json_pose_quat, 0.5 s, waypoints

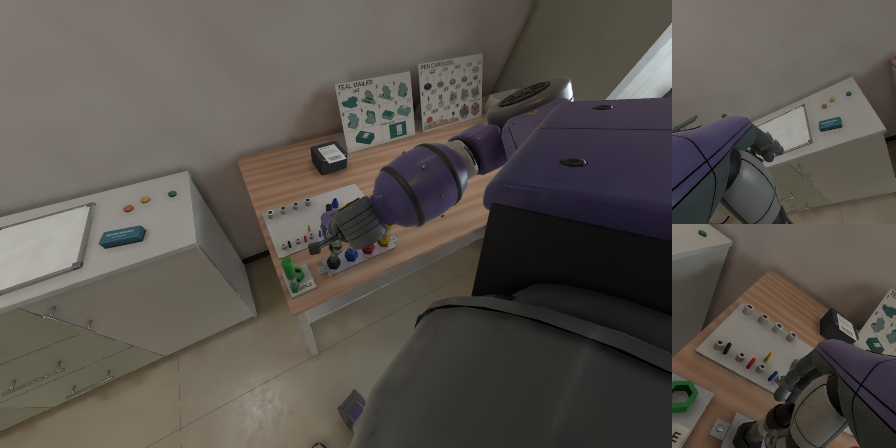R 343 -283 102, -1 -1 -100, 90 -43 0, 30, tips 15 24 124, 24 69 125, 6 69 125, -10 42 63. L 447 265 445, 0 0 -100, -100 0 0, 96, tips 15 12 123, 21 -106 124, 4 -106 125, -13 -107 122. Base. Head -45 50. Camera 103 -54 577, 45 -45 -77, -71 -71 0
{"right": {"position": [0.343, -0.283, 0.102], "rotation": [0.001, 0.845, 0.535, -0.005], "gripper": 0.030, "thumb": [0.015, 0.024, 0.124], "index": [0.024, 0.069, 0.125], "middle": [0.006, 0.069, 0.125], "ring": [-0.010, 0.042, 0.063]}, "left": {"position": [0.447, 0.265, 0.445], "rotation": [0.000, 0.707, -0.707, 0.002], "gripper": 0.096, "thumb": [0.015, 0.012, 0.123], "index": [0.021, -0.106, 0.124], "middle": [0.004, -0.106, 0.125], "ring": [-0.013, -0.107, 0.122]}, "base": [0.000, 0.000, 0.000], "head": [-0.785, 0.873]}

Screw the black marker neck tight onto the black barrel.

{"right": {"position": [0.342, -0.283, 0.102], "rotation": [-0.001, 0.543, 0.840, -0.004], "middle": [0.006, 0.070, 0.125], "ring": [-0.010, 0.040, 0.066]}, "left": {"rotation": [0.000, 0.707, -0.707, 0.001]}}
